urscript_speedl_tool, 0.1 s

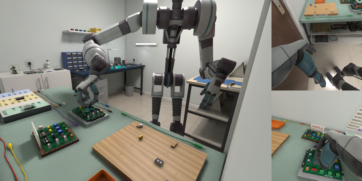R -234 302 653, 22 94 -26, -75 -1 -66, 0, tips 24 46 133, 27 70 136, 9 55 79. L 448 326 838, -23 88 42, 33 -34 88, 119, tips 21 14 152, 30 -130 154, 6 -130 154. Base. Camera 376, 1 31 95, 100 -2 0

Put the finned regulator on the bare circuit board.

speedl(in_tool([-0.061, 0.011, -0.001, 0.00, 0.00, 0.00]), a=5) # right
rq_move(254) # right
set_thumb([0.000, 0.000, 0.000]) # right
set_index([0.000, 0.000, 0.000]) # right
set_middle([0.000, 0.000, 0.000]) # right
speedl(in_tool([0.000, 0.000, 0.000, 0.00, 0.00, 0.00]), a=5) # left
rq_move(0) # left
set_thumb([0.000, 0.000, 0.000]) # left
set_index([0.000, 0.000, 0.000]) # left
set_middle([0.000, 0.000, 0.000]) # left
set_base([0.000, 0.000, 0.00])
